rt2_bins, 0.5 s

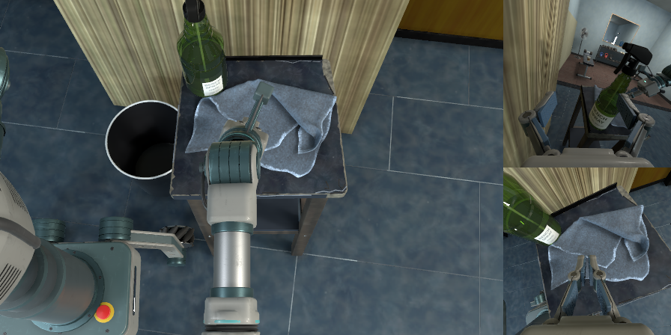R 461 223 845, 11 61 -79, 93 -35 -15, 4. L 292 487 958, 98 -21 -7, -18 -95 27, 96. Camera 464 -155 1717, 0 33 -95, 100 -3 -1

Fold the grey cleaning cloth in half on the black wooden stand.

0 71 147 106 111 106 137 255 128 128 128 128 128 128 0
